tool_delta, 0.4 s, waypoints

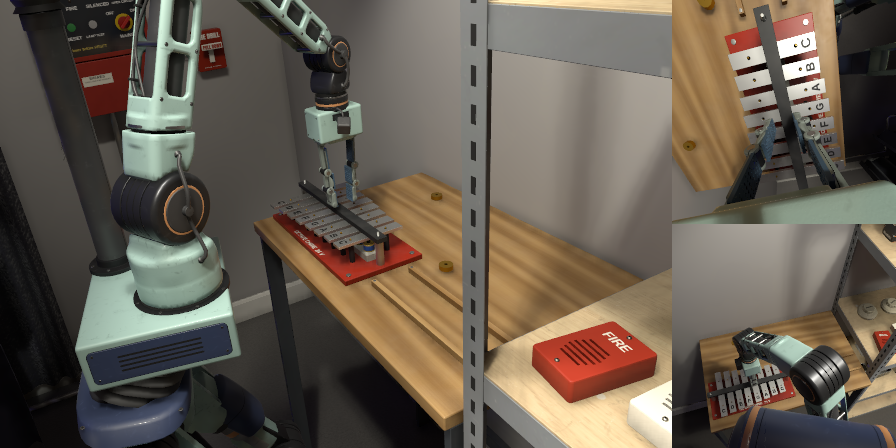R -36 471 1113, 0 100 1, -87 1 -49, 32. Base. Camera 577, -4 44 90, 99 10 0

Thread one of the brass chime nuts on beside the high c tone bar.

R587468489499500439510 B500500500
